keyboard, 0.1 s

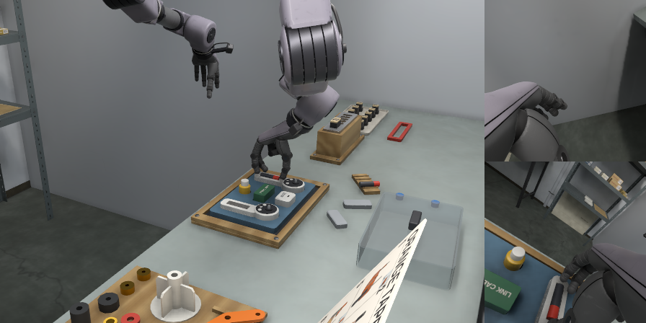R 79 519 1140, 0 100 0, -82 0 57, 47, tips 15 15 124, 24 83 126, 5 72 124, -12 41 57, -28 39 52. L -90 435 1565, 0 100 0, -7 0 -100, 96, tips 15 12 123, 26 -105 124, 5 -106 125, -16 -106 122, -40 -102 103. Base. Camera 569, 1 40 92, 100 -1 0

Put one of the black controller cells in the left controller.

R> z13 index 0 1 -1 little 1 -1 1
